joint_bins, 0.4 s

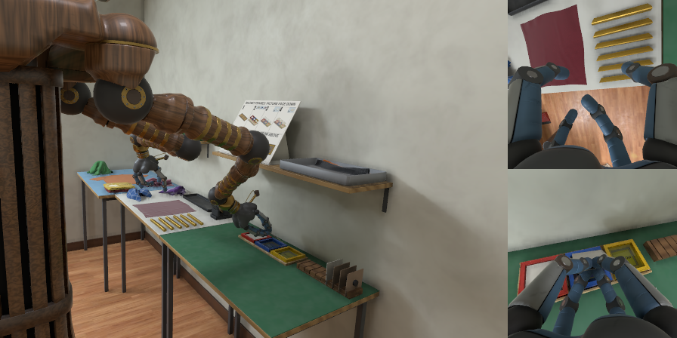R joints 0 76 -124 74 31 -80 -102, 814 20 88, 73 -34 -59, -66 -54 -52, 2, tips 0 -11 178, 11 -1 179, 0 11 178, -11 0 178. L joints -16 67 98 115 -47 -86 19, 543 630 194, 30 17 -94, 49 -87 0, 123, tips 0 83 179, 70 0 179, 0 -60 179, 13 0 156. Torso joints 381. Base. Camera -209 -1042 627, 65 74 -17, 76 -65 5

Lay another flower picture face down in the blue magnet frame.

123 125 129 120 128 131 125 0 128 128 128 128 128 128 128 128 128 128 128 128 128 128 128 128 128 128 128 161 128 128 128 128 128 128 128 128 128 128 128 128 128 128 128 128
